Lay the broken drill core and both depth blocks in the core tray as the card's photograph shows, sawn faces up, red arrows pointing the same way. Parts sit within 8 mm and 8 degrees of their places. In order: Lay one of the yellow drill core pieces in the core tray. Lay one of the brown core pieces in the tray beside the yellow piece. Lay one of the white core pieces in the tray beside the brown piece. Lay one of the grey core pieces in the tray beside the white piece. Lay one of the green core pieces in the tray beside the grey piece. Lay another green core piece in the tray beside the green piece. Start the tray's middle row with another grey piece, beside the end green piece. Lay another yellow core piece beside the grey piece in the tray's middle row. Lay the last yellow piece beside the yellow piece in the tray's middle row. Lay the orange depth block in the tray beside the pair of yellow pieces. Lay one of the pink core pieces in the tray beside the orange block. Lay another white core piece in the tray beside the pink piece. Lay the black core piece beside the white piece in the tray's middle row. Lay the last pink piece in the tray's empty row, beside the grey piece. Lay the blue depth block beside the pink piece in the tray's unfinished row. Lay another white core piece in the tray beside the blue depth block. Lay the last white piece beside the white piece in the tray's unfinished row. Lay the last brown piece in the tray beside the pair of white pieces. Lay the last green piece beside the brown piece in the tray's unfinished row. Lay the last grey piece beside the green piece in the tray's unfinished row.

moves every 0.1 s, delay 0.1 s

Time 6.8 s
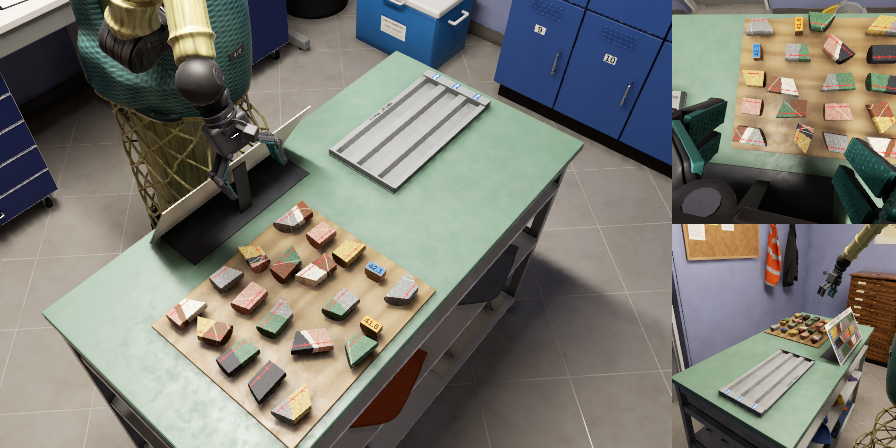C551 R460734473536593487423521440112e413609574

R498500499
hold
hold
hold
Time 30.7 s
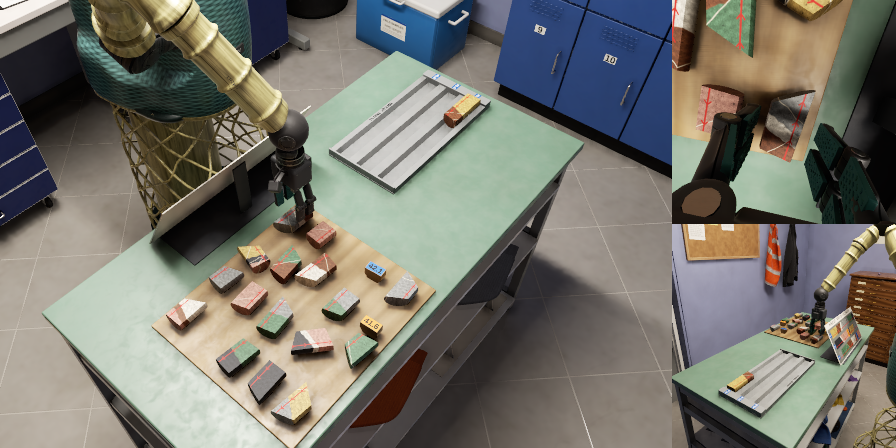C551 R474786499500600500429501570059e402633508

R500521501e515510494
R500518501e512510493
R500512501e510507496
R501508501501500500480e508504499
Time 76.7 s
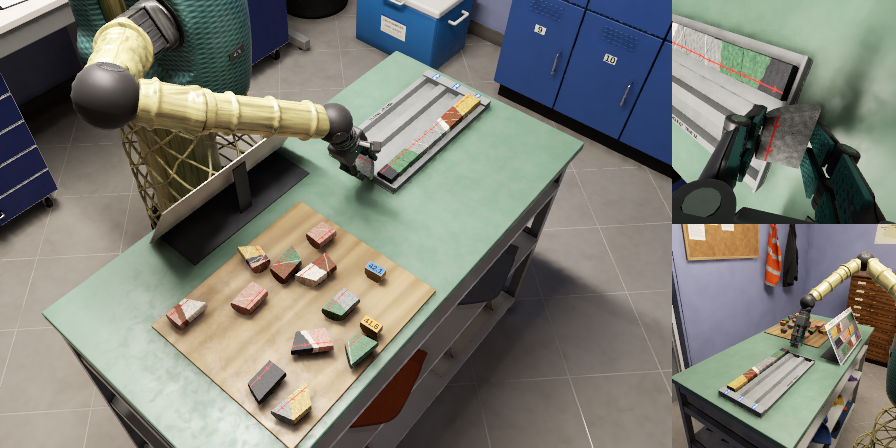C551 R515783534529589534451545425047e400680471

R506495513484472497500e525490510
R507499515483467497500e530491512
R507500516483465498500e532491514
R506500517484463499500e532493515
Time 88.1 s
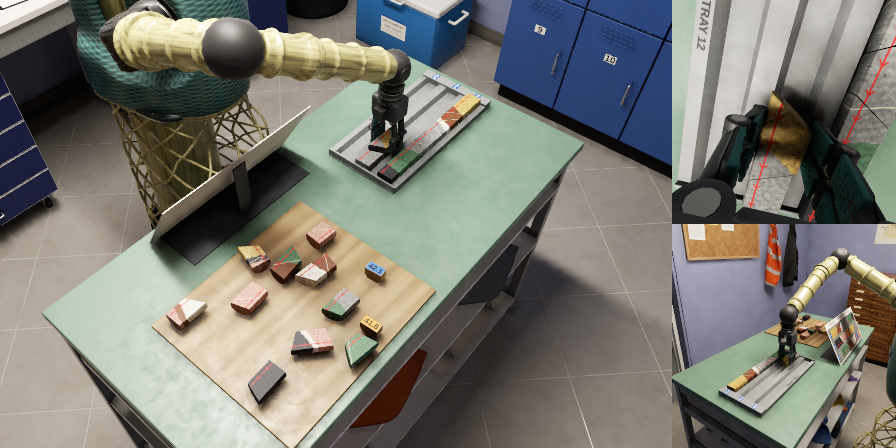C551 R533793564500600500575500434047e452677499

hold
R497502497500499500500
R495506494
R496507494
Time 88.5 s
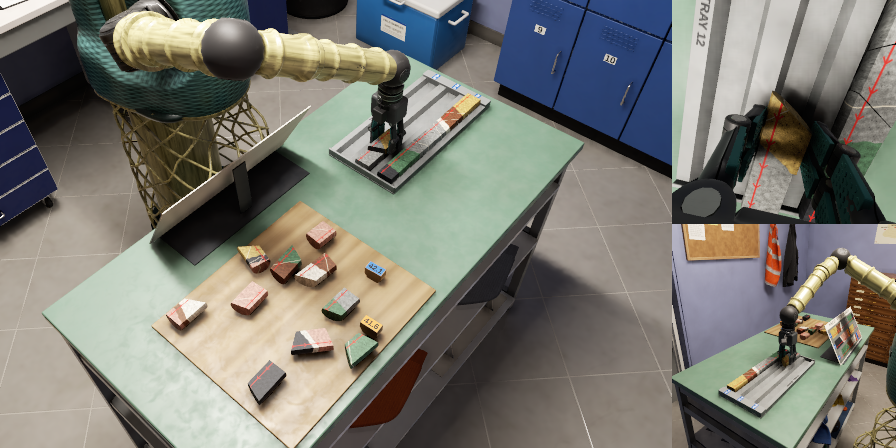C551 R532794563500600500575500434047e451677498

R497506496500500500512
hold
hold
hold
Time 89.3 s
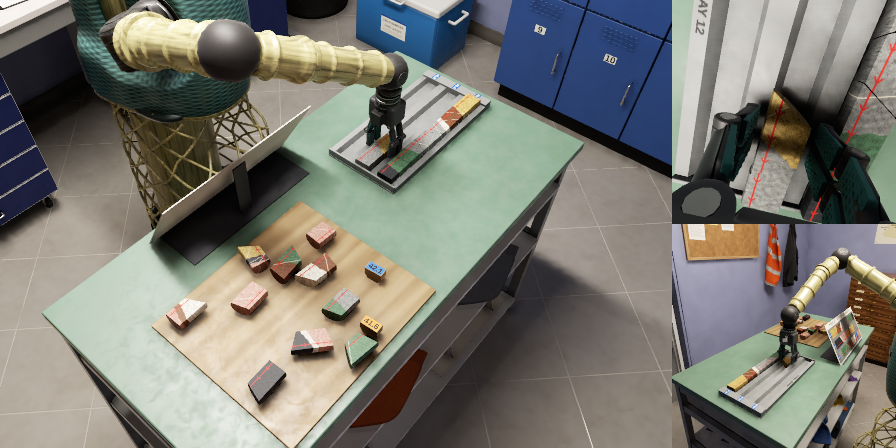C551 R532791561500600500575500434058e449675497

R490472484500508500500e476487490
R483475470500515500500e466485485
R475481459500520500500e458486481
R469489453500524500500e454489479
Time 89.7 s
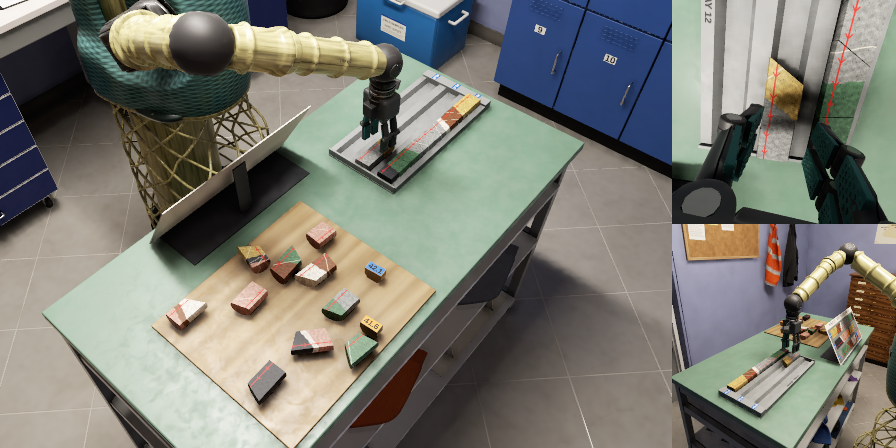C551 R526781552500600500563500422053e439670493

R467496450500526501500e453493480
R466499450500526501500e453496481
R465500451499526501500e452497482
R463500451499526501500e452498484
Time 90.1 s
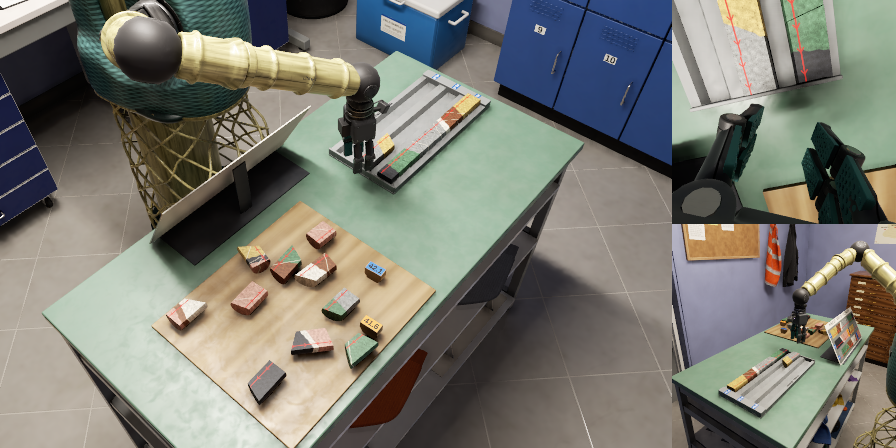C551 R511779530501600501528500404053e418667484

R463500452499526501500e451499486
R463500453499526501500e451501488
R462500453500526501500e450502489
R460500453500526501500e448504491
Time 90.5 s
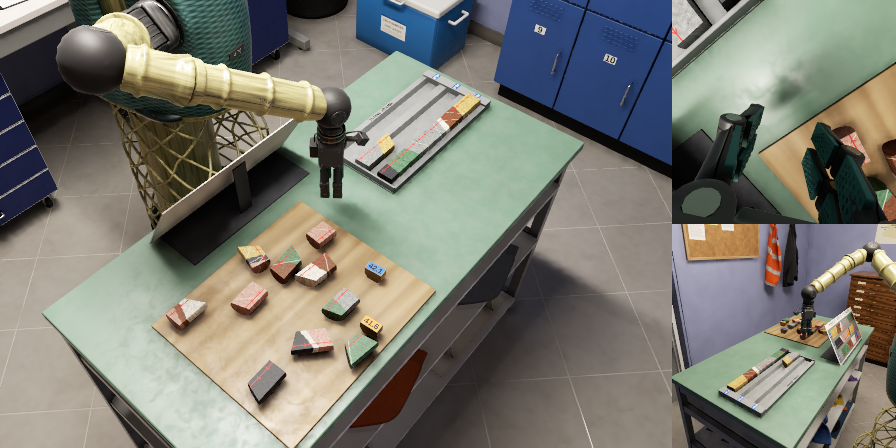C551 R495779509500600500489501401053e396667477

R459500454499526501500e449506493
R459500455499527501500e448509494
R458500456499527501500e449510496
R457503457499526501500e449513497
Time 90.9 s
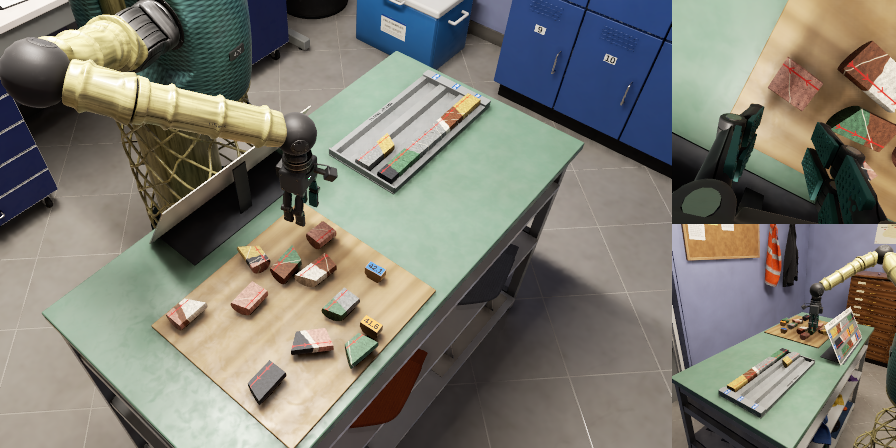C551 R477779489501600501450501413053e372670473

R458505459499525501500e452516498
R461507463499523501500e457515500
R466509469499520501500e465514501
R477508479499514501500e478512500
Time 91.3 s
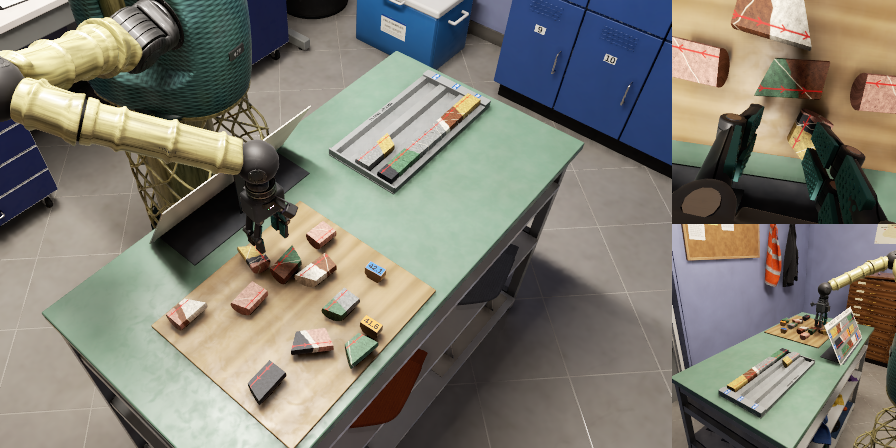C551 R457783471501600501421501439053e346679472

R487506488499507501500e490507500
R495503495499503501500e498501500
Re501499500
hold
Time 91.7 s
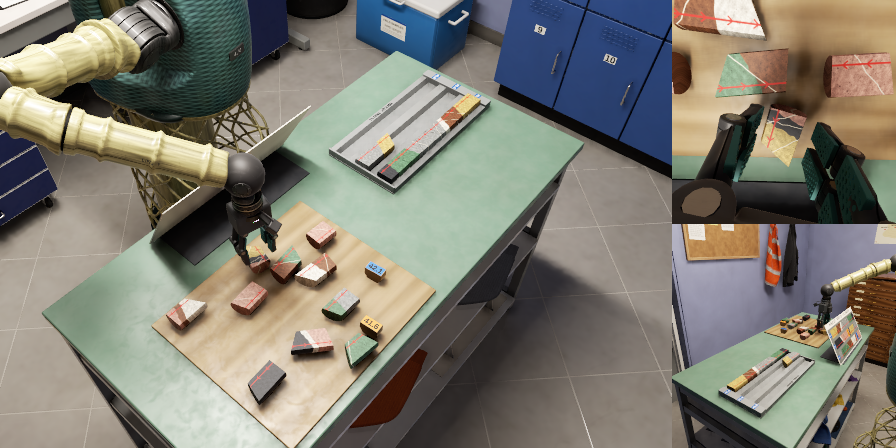C551 R454785467501600500417501445053e342682472

hold
R500509500
R500518500500500501500
R500520500
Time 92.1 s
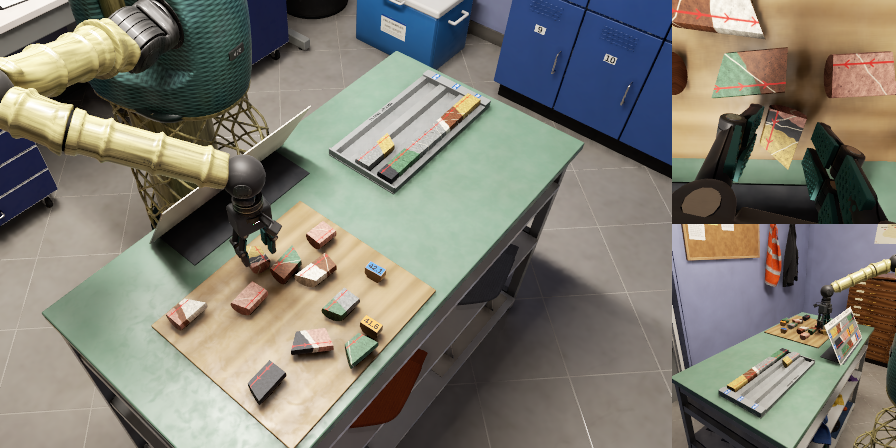C551 R454789467500600500417500445053e345682471

R500518501e505506496
R500513501e502506497
R500507501499500500486e502503498
R501503501e500501499
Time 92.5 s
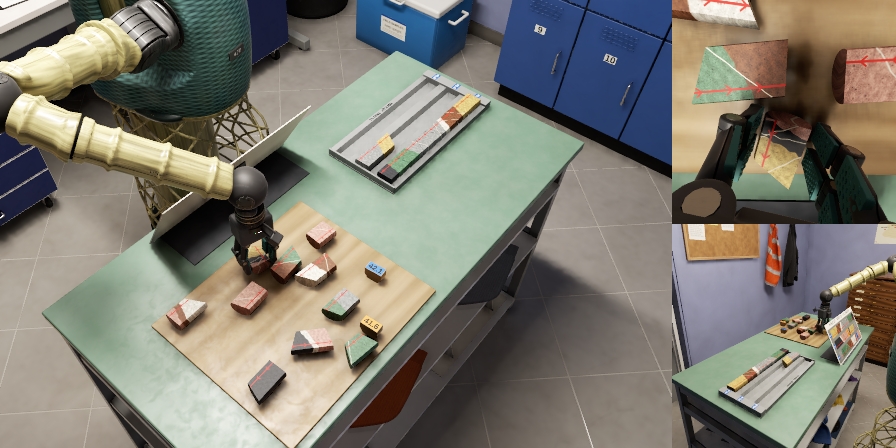C551 R454795467499600500417499445053e347683470

Re499502499
hold
hold
hold
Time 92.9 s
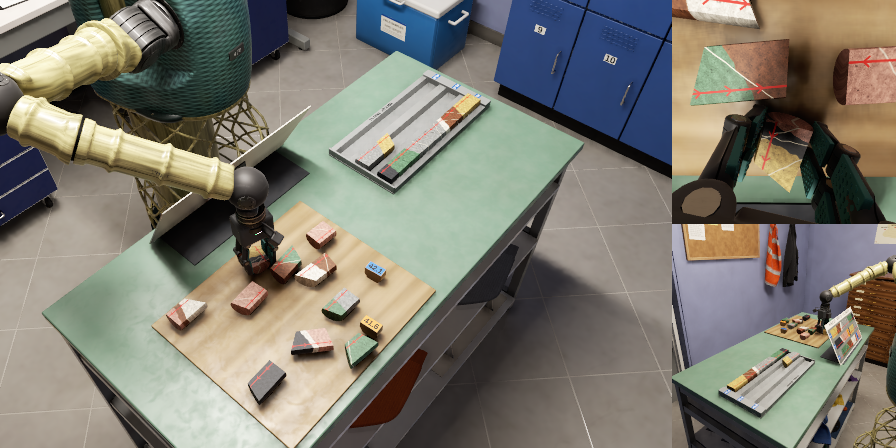C551 R454795467499600499417499445047e347684470

R500498500
R500491500
R500482501
R500472501
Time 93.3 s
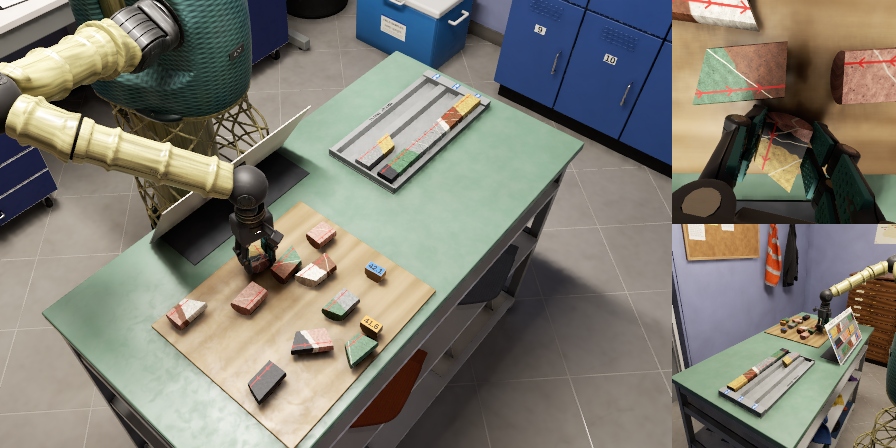C551 R454791467499600499416499445047e345683471

R501467502
R507470508500497500500
R515477516500492500500e510488503
R526485527500486500500e526486501
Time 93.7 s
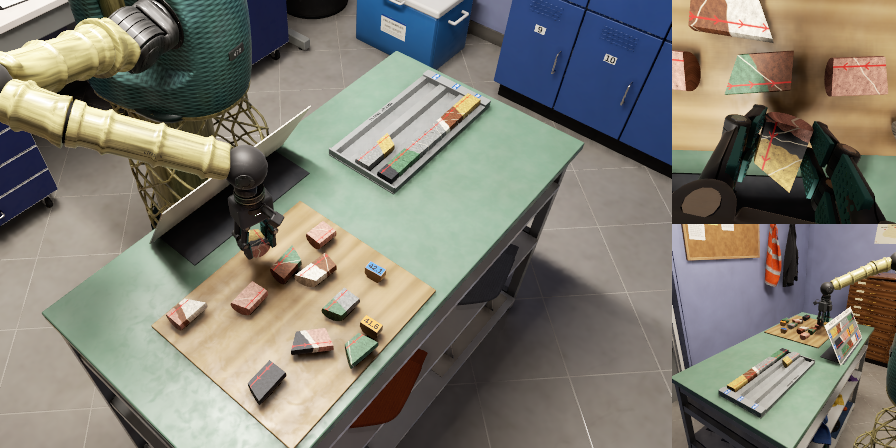C551 R456780469500600499419499442047e344679473

R535491537500482500500e540481501
R541496544501479500500e549480502
R543498547501477500500e553483503
R543499548501476499500e554487504
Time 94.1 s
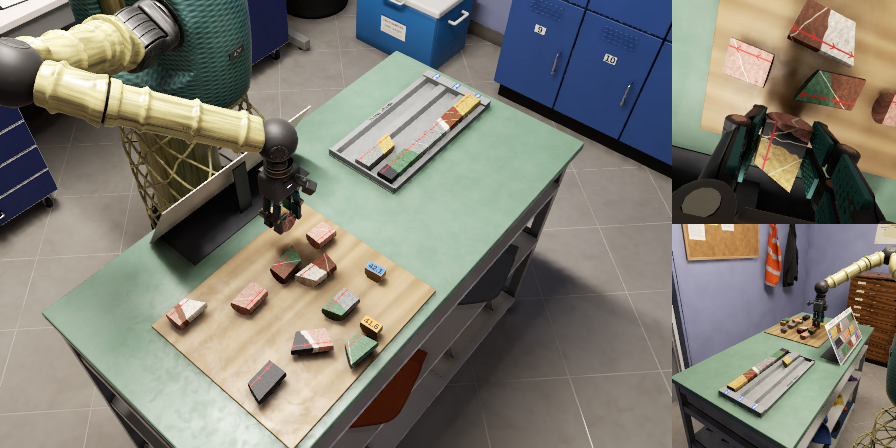C551 R473777488499600499442499419047e366669474

R543499548501476499500e554489506
R542499549501477499500e554491508
R542499549501477499500e554493510
R542499549500476499500e555495511
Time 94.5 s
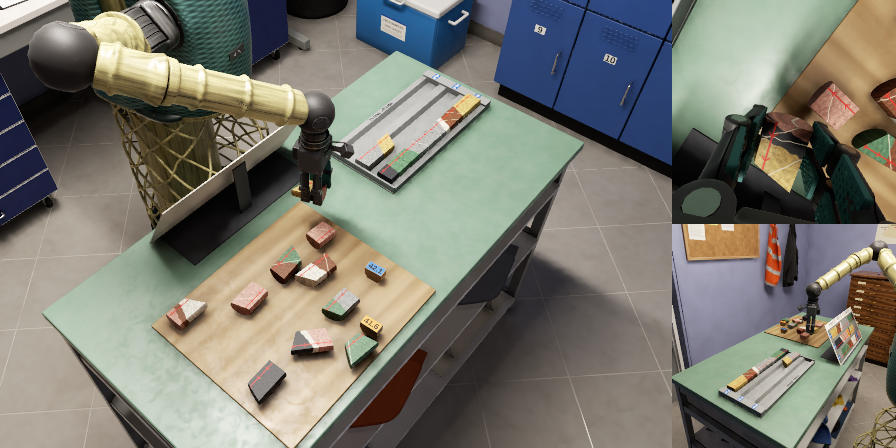C551 R492777509499600499474499403047e391664478

R541500550500476499500e554498513
R541500550501477499500e553500515
R541499550501477500500e552502516
R540499550501476500500e551503518
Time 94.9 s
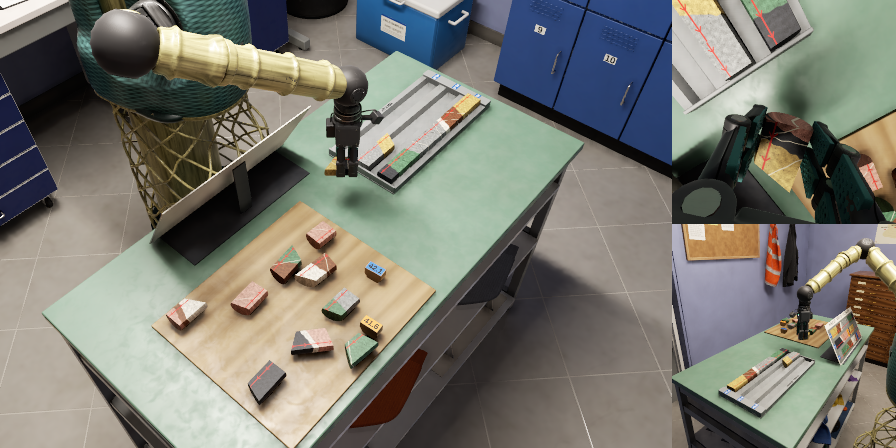C551 R510777531499600499510499401047e416663485

R540500550501476499500e550505520
R540500550501476499500e549507522
R539501551500477499500e549509524
R539504551500477499500e549512525
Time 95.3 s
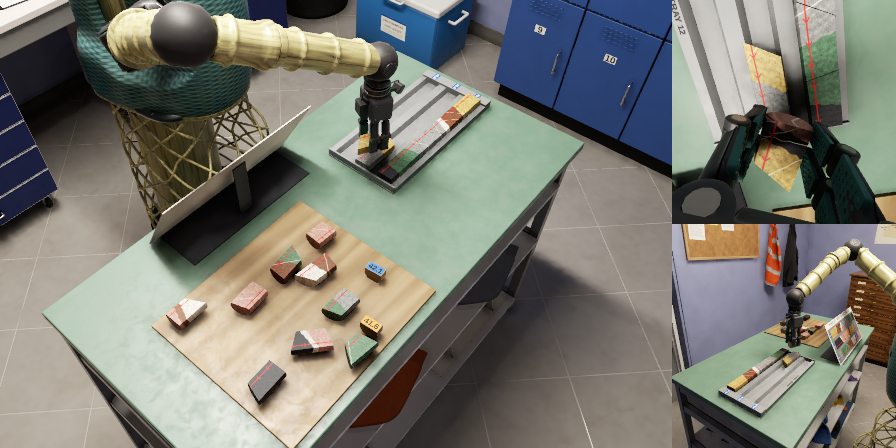C551 R527777554499600499545500411047e438666495

R538506550500477499500e547514526
R534510545501479499500e542516525
R529512538501482499500e536517522
R520511526500488499500e525513515
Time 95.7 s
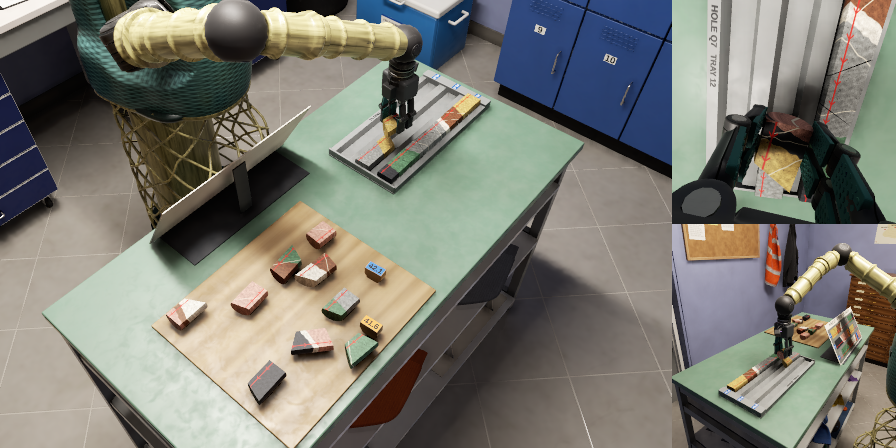C551 R541781571500600499569500427047e454671504

R511511515500493499500
R504516506
R501521500
R500519499
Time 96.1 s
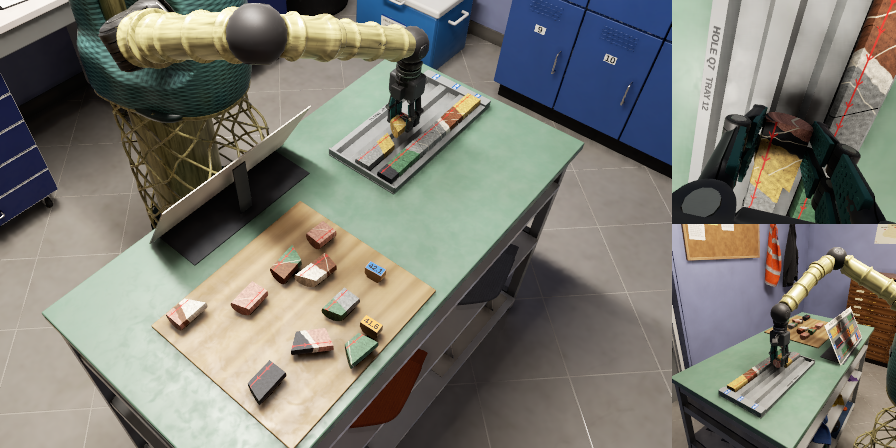C551 R545789577500600499575499434047e463677509

R500513500
hold
R500500500
hold
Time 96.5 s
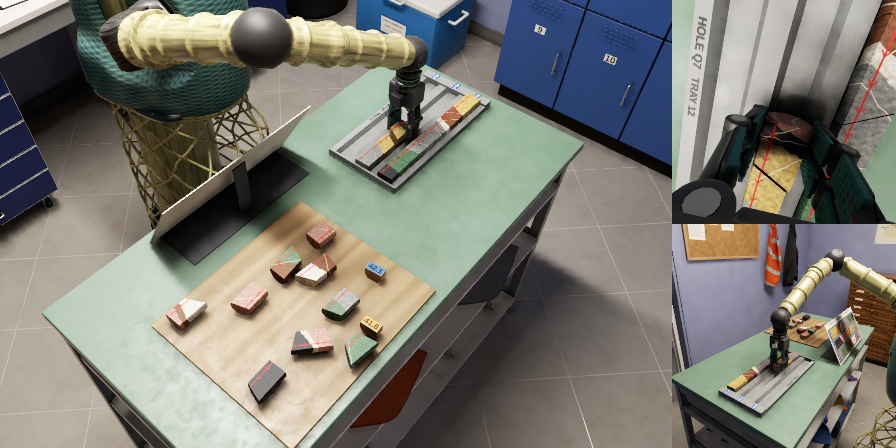C551 R545793577500600500575499434047e464678510

hold
hold
hold
R499500500
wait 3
R497502497e498505495
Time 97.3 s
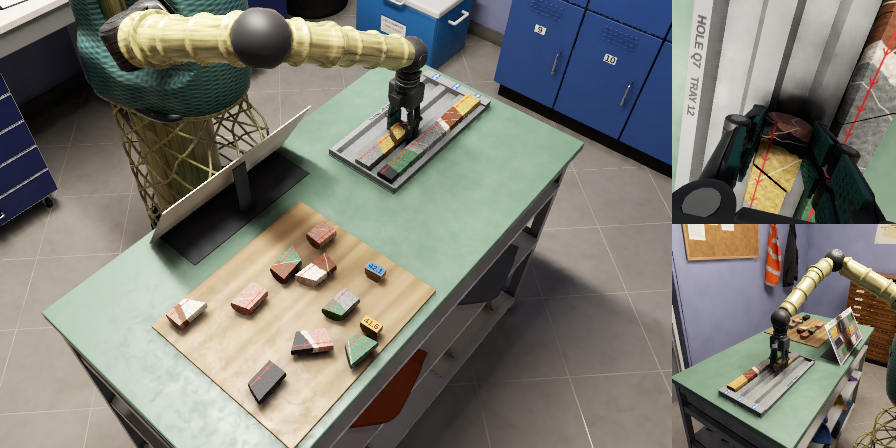C551 R545793577500600500575499434047e464678510

R494505494e496506492
R494506494e497504494
R496505497501500500512e499503497
hold
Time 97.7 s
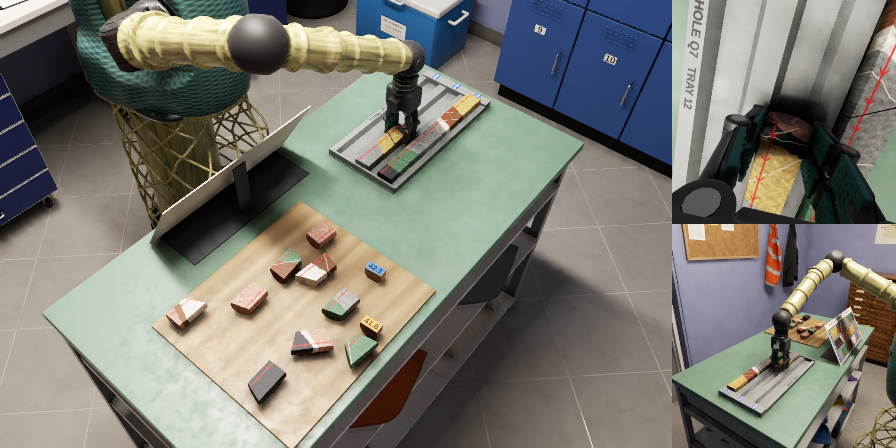C551 R543795575501600500575499434047e463681507

hold
R500500500
R500498500
R500488500
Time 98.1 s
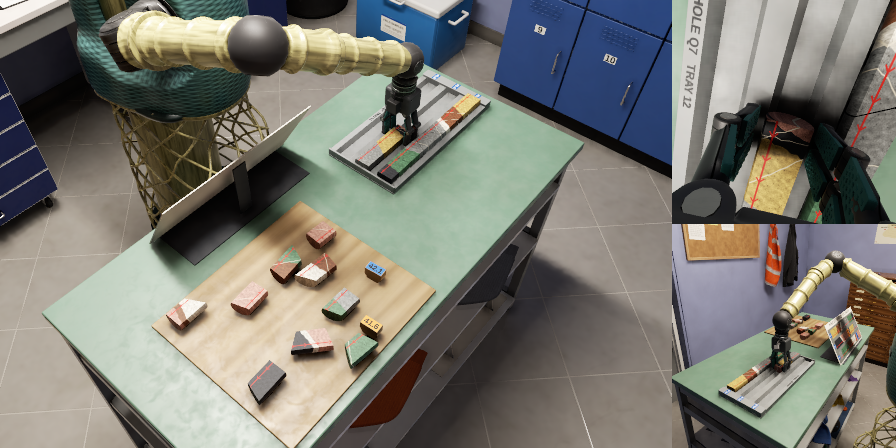C551 R543796575500600500575500434059e463680507

R500478498500500501497
R498472490
R496472479e480489487
R494475462500499500500e472494478
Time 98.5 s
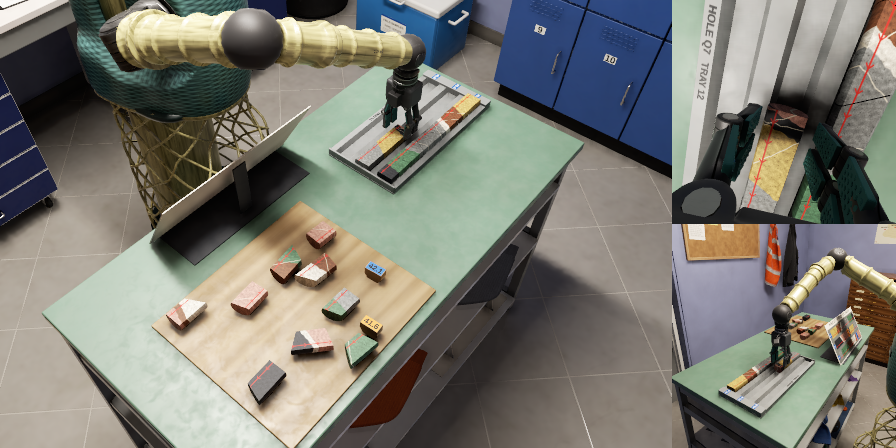C551 R542786572500600500575500434056e457675504

R492480447e466497472
R491489439500499500500e464503469
R490496436e465507470
R490500434e466509472
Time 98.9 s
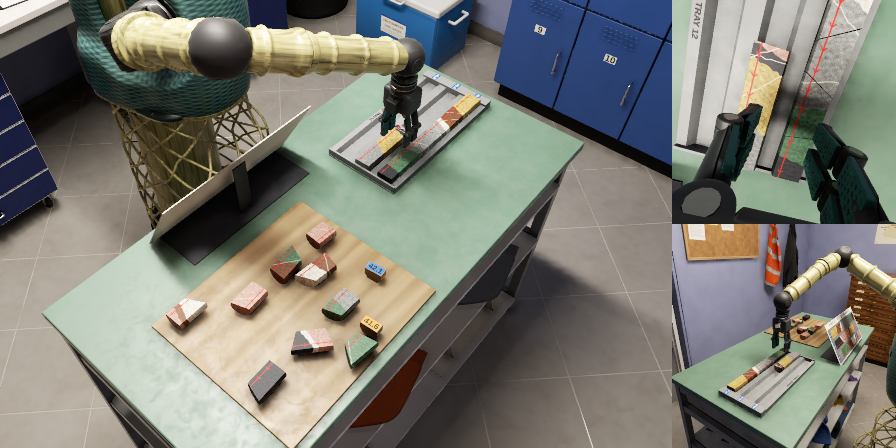C551 R539779552500600501576500435056e445675494

R490500434499499500500e467509474
R489500435e468510476
R489500435499499500500e470510479
R490500435e471511481
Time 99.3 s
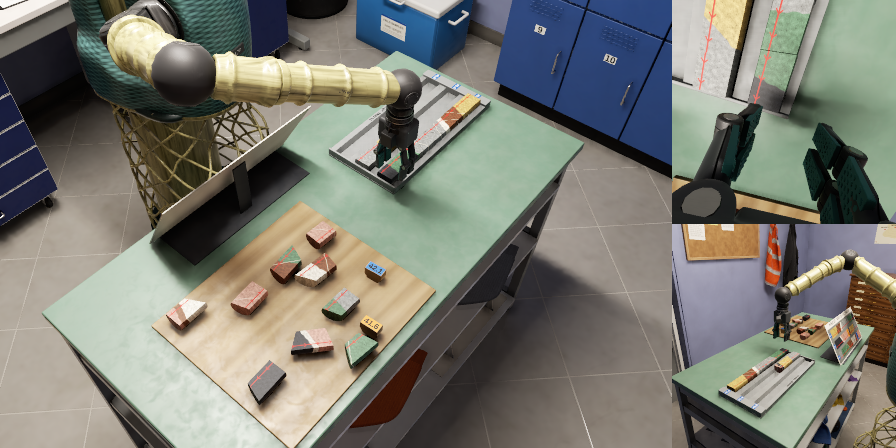C551 R534779519500600501577500436056e426681480

R490500435e474511484
R490501435499499500500e476511486
R490500435e478512487
R490499435499499500500e481512488
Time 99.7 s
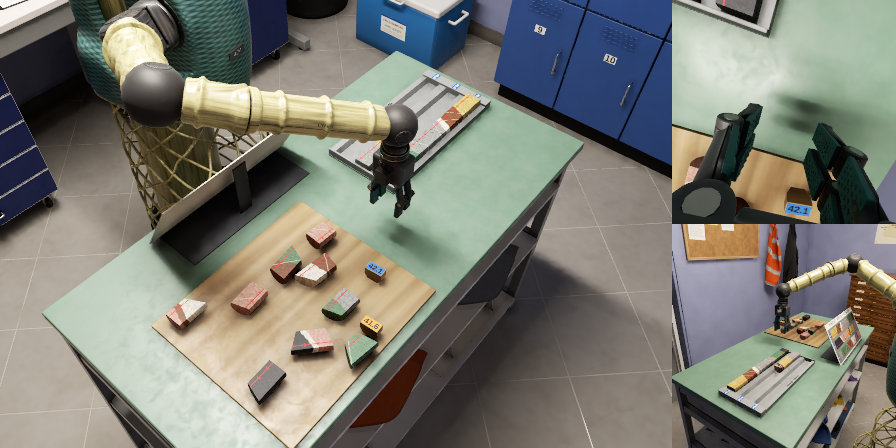C551 R529779490500600500578500437056e415686473

R490500434e483512490
R490500434499499500500e487511492
R490501435e490514492
R490503435499499500500
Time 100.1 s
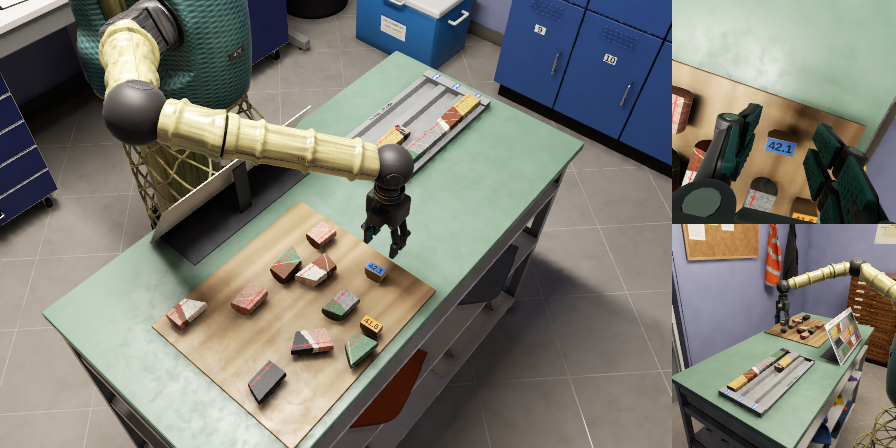C551 R525779460500600501578500438056e409692468

R490505437
R491507443e501514496
R493508452499499500500e504516496
R496507467
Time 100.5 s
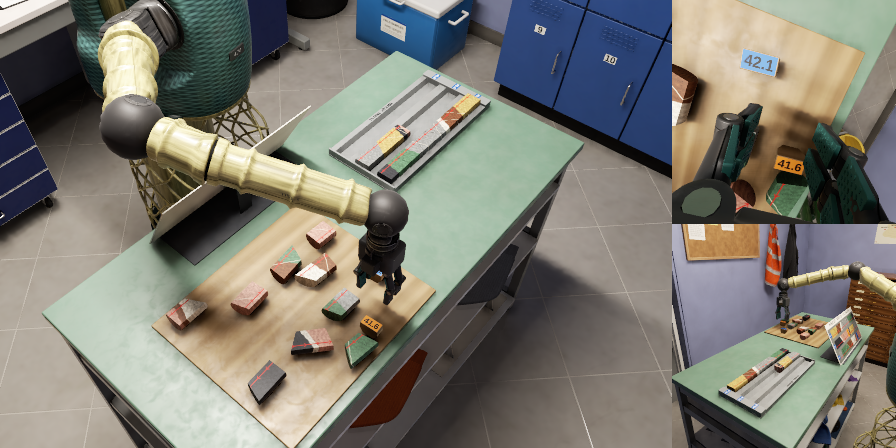C551 R520782434500600501579501439056e408699467

R499506482
R500503494
hold
hold
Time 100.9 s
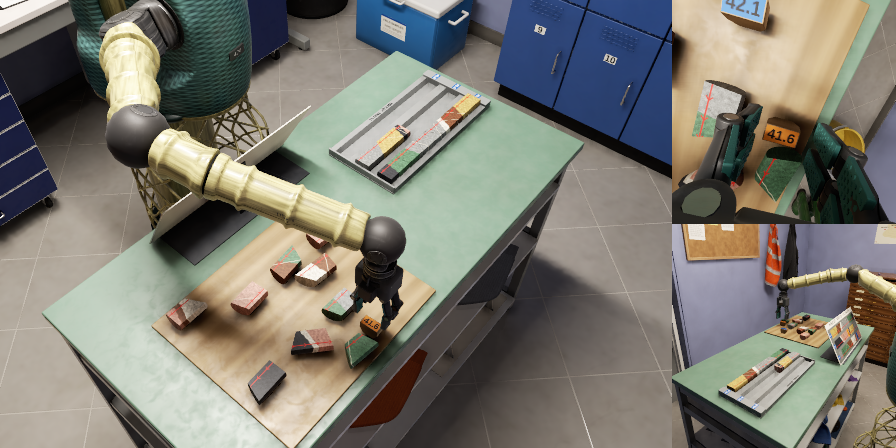C551 R519784426500600500580500439056e409700466

hold
hold
R501499502
hold
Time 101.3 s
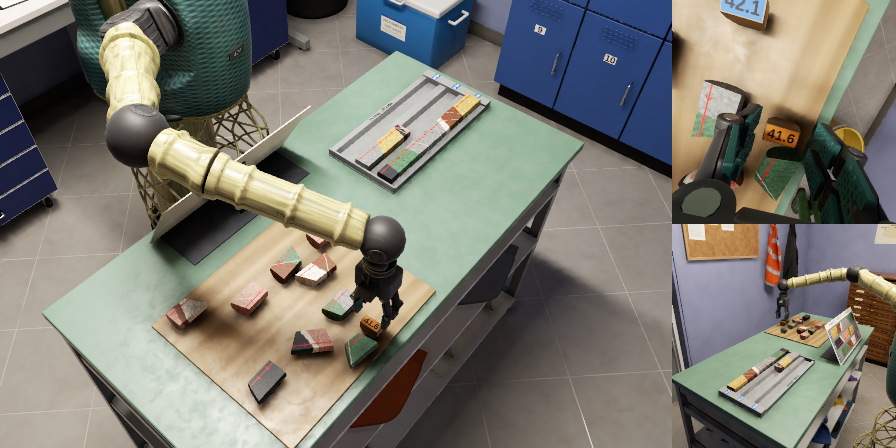C551 R519784426500600500579500439056e409700466

hold
hold
R501509502
R501519503
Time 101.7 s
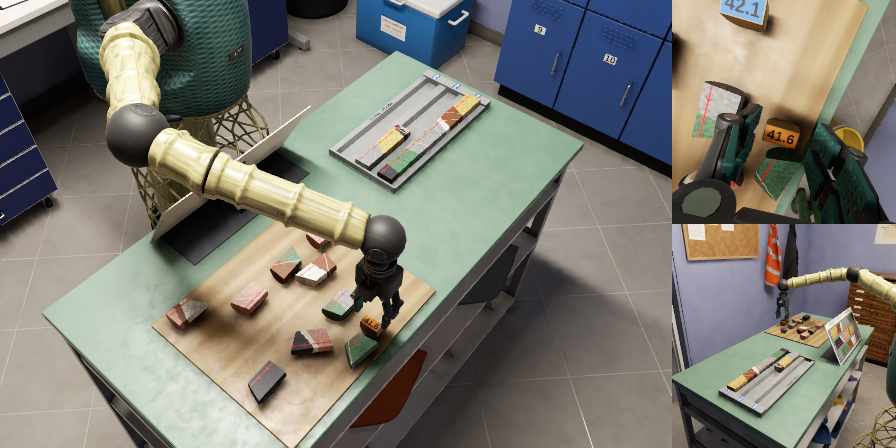C551 R519784426500600500579500439056e409700466

R501522502
R501517501
R500512501500501500500
R499507501500501500479
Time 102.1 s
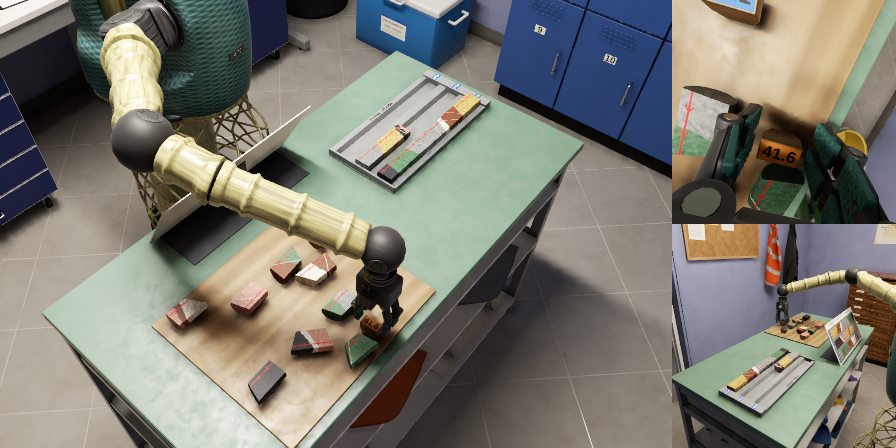C551 R520794427500600500579500439056e411703466

R500503500
hold
hold
R500498501
R500491501e498500499
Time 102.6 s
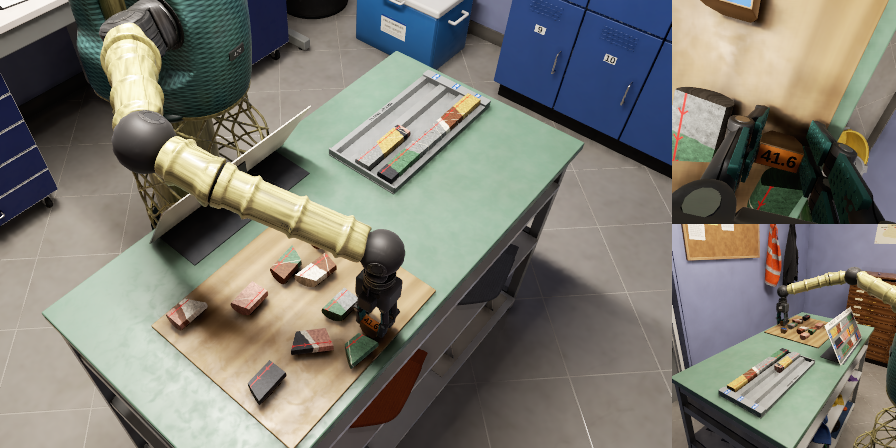C551 R520795427500600500579500439043e411704466

R500482501
R500473501
R500468503
R503471511
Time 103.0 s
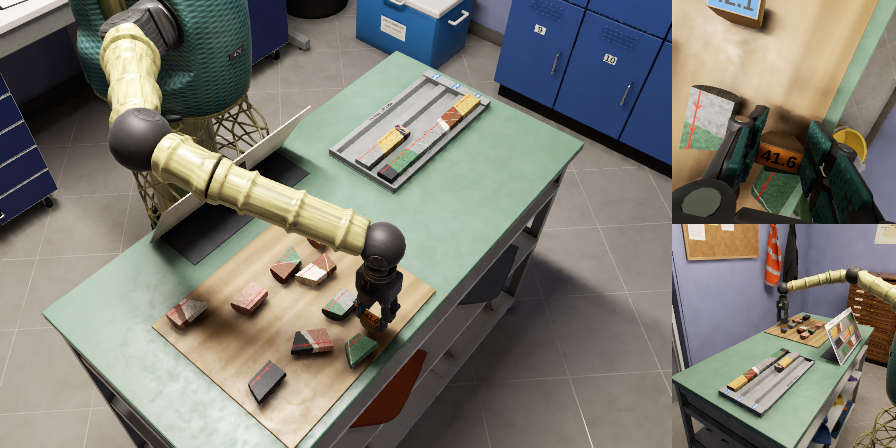C551 R520786427500600500579500439043e409700466

R505477521e497488503
R508484537e498488503
R510491551e500487504
R513495560500501500500e504487505
